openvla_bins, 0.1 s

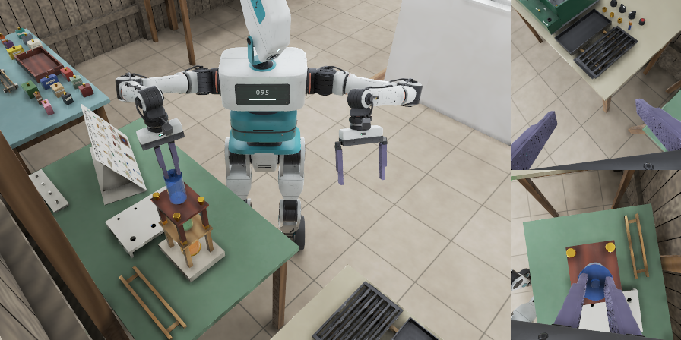R -266 6 1300, 11 80 59, -90 34 -28, 28. L 347 27 1334, 9 96 27, -99 12 -8, 128. Base. Camera 2112, -3 -70 -72

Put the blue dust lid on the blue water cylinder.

128 127 128 128 128 128 64 128 128 128 128 128 128 255 128 128 128
